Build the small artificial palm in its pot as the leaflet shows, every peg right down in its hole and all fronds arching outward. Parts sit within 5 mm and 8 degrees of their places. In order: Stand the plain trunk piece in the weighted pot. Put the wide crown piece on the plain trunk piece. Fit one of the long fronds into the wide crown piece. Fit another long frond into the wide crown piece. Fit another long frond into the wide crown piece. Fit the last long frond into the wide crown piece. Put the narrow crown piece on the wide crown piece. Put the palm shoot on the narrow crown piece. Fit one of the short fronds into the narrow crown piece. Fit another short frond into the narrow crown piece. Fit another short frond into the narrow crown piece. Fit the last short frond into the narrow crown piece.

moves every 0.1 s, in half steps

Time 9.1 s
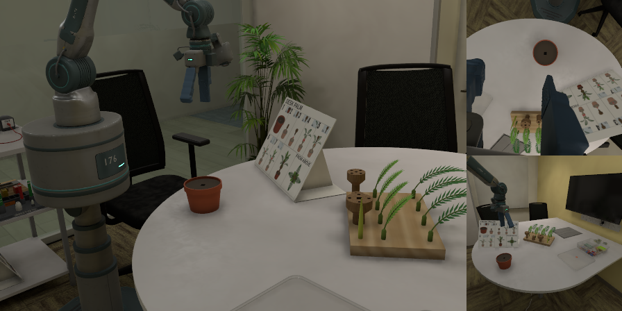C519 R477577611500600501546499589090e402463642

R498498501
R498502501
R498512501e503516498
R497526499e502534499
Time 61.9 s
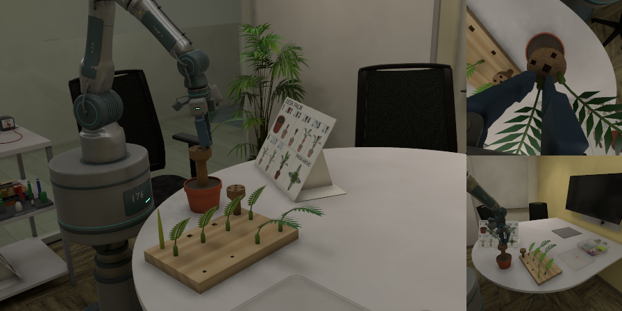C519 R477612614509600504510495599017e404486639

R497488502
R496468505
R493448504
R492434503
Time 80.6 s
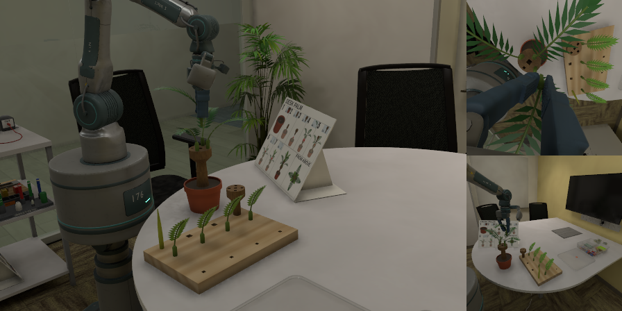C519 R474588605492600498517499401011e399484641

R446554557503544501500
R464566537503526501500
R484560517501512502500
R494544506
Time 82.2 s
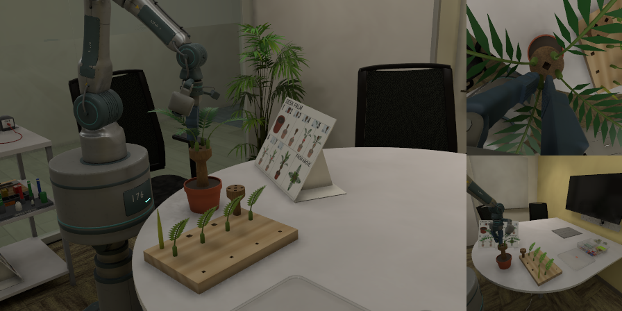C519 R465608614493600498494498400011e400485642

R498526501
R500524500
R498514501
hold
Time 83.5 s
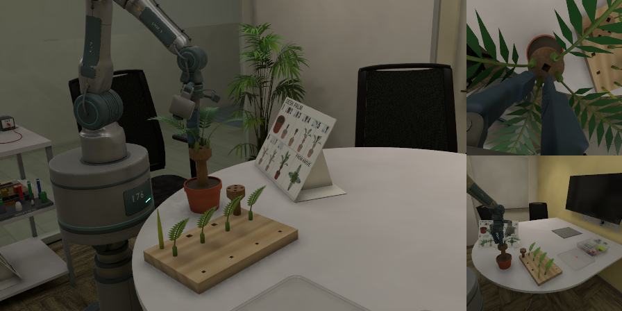C519 R466608613493600498494498400017e401485641

R502438496
R507428496500498500500
R511416491500494500500
R519410481499490498500
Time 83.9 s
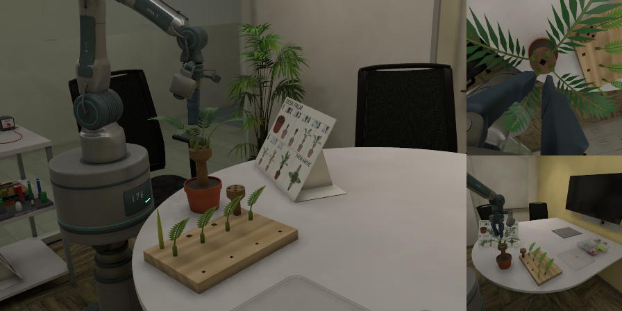C519 R468592612494600498498498400017e394484644

R529412468501482497500
R543422452502478499500
R554438436502476499500
R561458427501476497500
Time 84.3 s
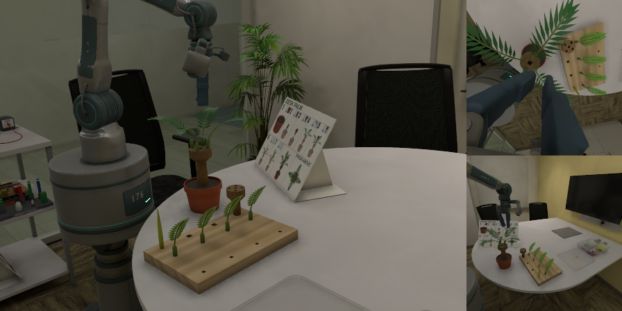C519 R477578602496600498512499401017e397484641

R562474421501476497500
R564490418501476497540
R566506417501476497540
R562522421501476497540
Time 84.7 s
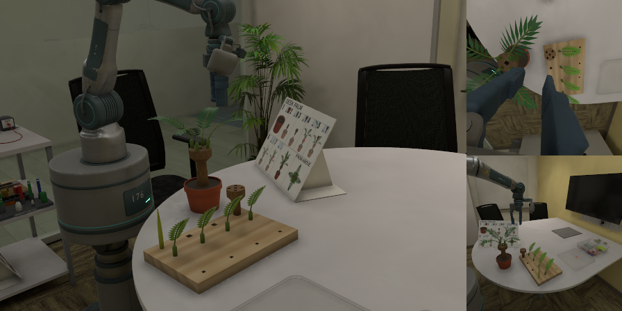C519 R493576583498600499531500405049e412489631

R559540428501476494535
R549562439501478494500
R535584454501482497500
R522598475499488498500
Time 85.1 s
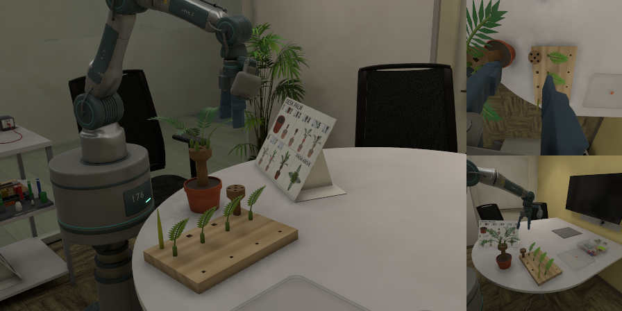C519 R503591571499600501545501411071e426496621

R508606495
R496608509
R490610518
R490602518
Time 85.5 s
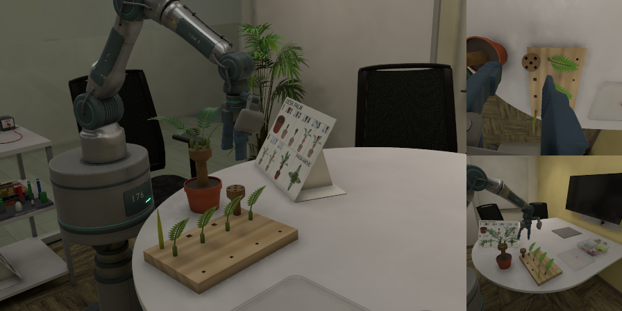C519 R503612572499600501546501411071e432501617

R491592512
R494576509
R496556505
R497536502
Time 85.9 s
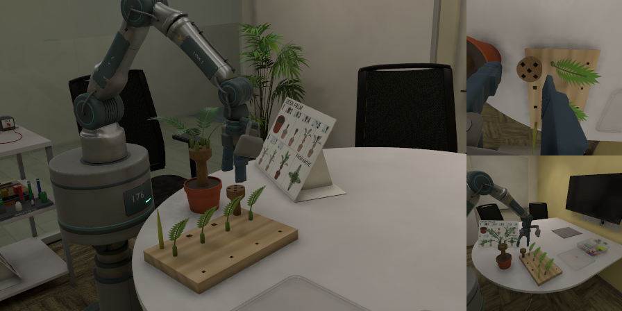C519 R502630574500600500546500411071e438505614

R498520501
R498510501
hold
hold
hold
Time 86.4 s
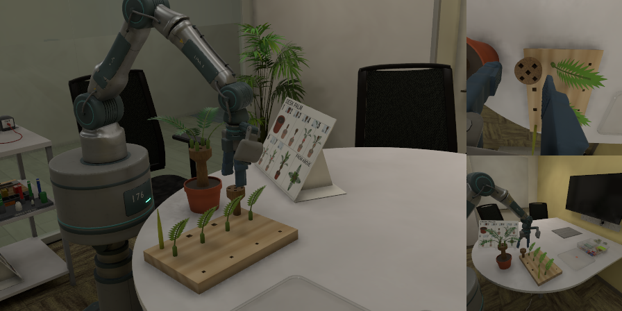C519 R502632574500600500546500411071e439507613

R499506503502500499500
R500518504
R499526506
R499530506
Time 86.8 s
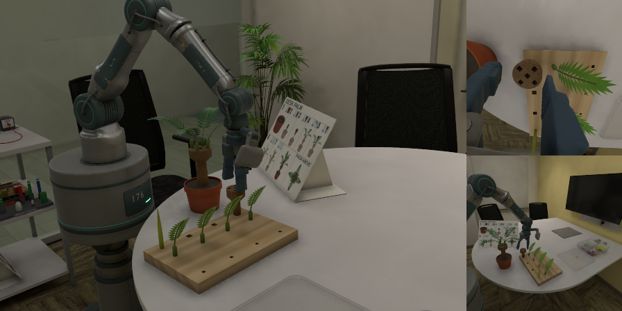C519 R502637575500600501546501411071e440508612

R497528507
R499520506
R498510504
R496504505499500498460
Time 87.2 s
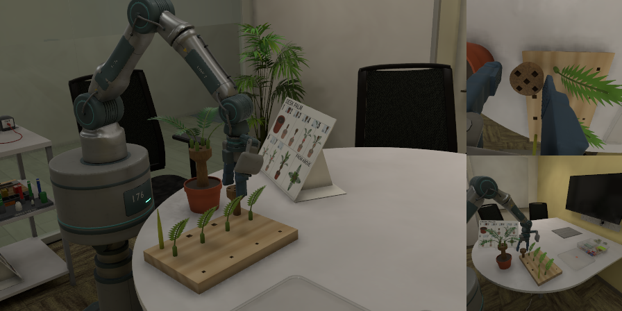C519 R501641576500600501546501411071e442510611

R496500505499500498460
R496498505500500500460
R498498504500500500460
R499498503500500500490
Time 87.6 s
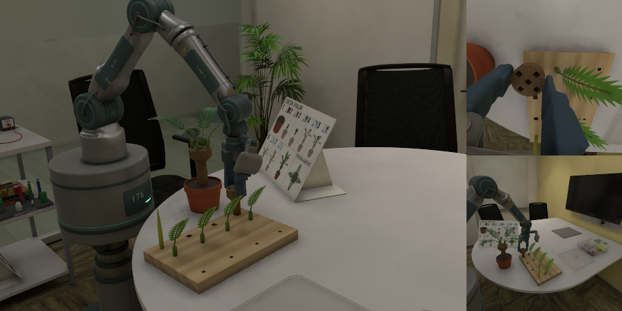C519 R501641576501600500546500411054e442510612

R498498501500500500490
R498498501500500500490
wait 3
R498480501
R499460498
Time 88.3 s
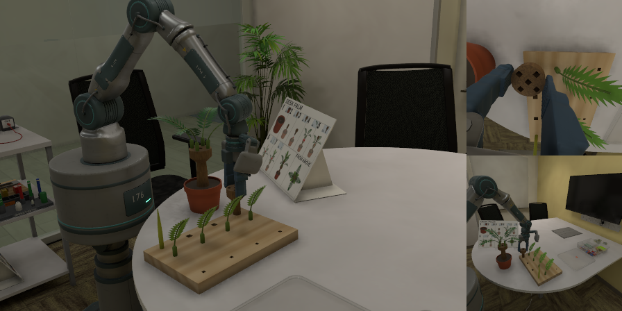C519 R501640576500600501546500411054e442509612

R499442498
R501432497500498500500
R503418493500494500500
R507408489500488500500
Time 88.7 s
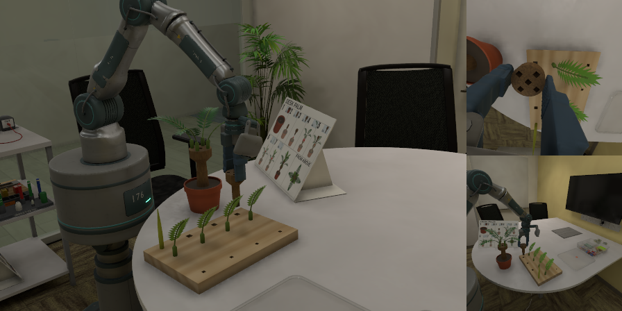C519 R502626575501600501548500412054e436504615

R509402485500482500500
R511402484501478502500
R506402491501478502500
R500402500498478501500
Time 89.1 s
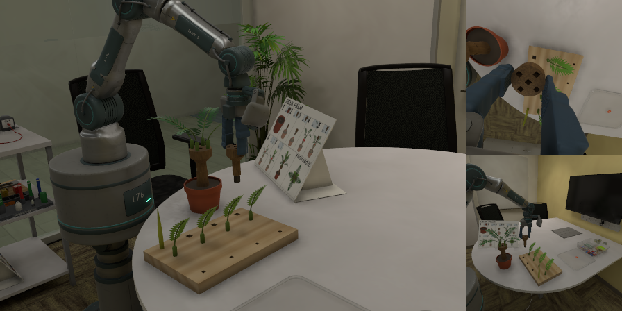C519 R504605572500600501561501420054e431500618

R487404517498476501500
R475410532500476500500
R463420547500478500500
R456430558500478500500
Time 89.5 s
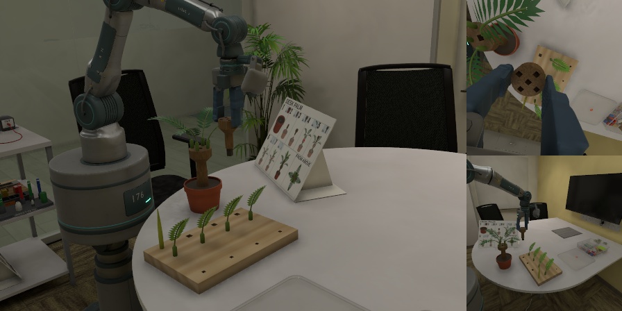C519 R499586578501600500574500432054e421493625

R451440566501476502500
R447450570501476502500
R445460574501480502500
R442468576501482502500
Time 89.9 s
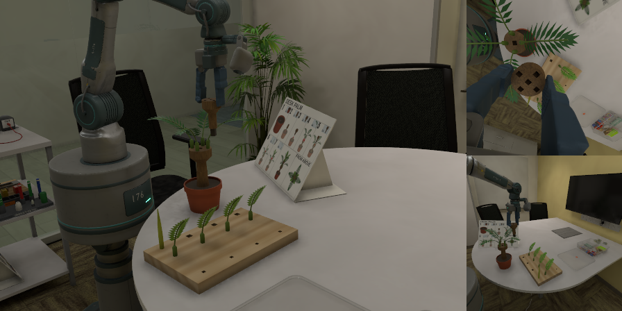C519 R490576590501600500583499445054e406486636

R442486576501488502500
R446506572
R462532552
R477550531
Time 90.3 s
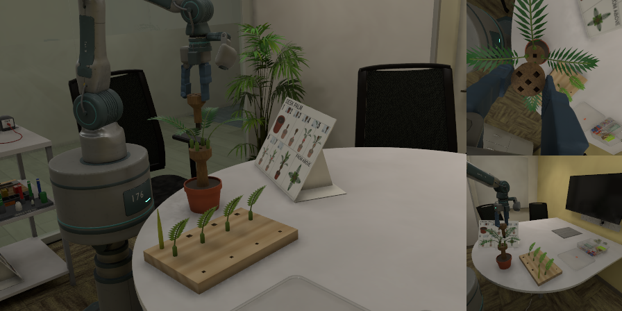C519 R477576606500600499587499450054e394484643

R490552514
R496538505
R498522501
R497512499
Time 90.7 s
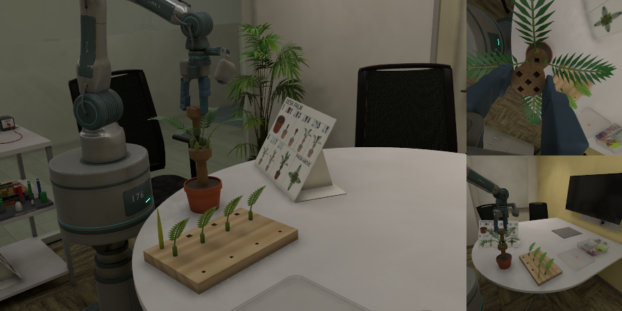C519 R476585608499600500587501450054e395484643

hold
hold
hold
R501504509
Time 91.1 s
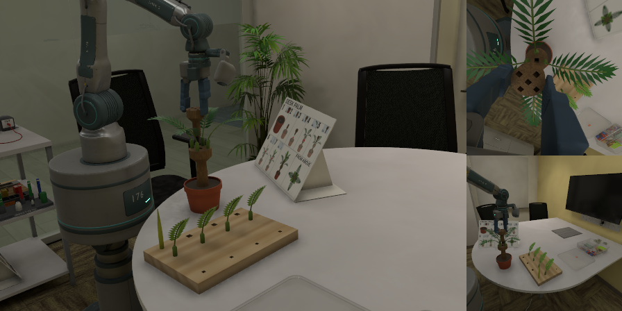C519 R476586608500600500587500450054e396484643

R504512514
R504516514502500499500
R504514510
R501510506
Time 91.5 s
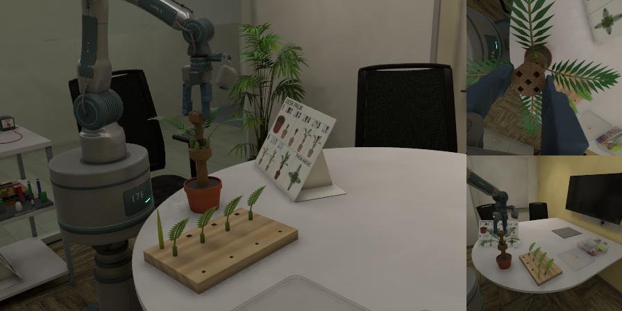C519 R477590610500600501587500450054e397484642

R499508503
R498510501
R498512501
R498518501
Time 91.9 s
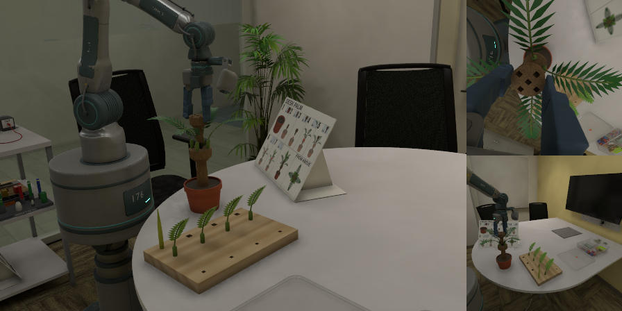C519 R477593611500600501587500450054e398484642

R497522502
R498520501
R498516501
R498510501
